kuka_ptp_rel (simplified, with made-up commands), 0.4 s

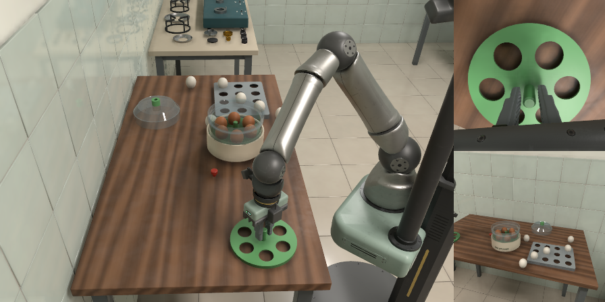R joints -20 34 59 111 -35 55 112, 231 422 36, 0 0 -100, -27 -96 0, 23. Torso joints 404. Base. Camera -155 1086 872, 49 -64 -60, -79 -61 0

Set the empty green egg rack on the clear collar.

PTP_REL {A1 0.17, A2 -0.31, A3 0.23, A4 -0.16, A5 0.38, A6 0.31, A7 -0.26}
GRIP(12.2)
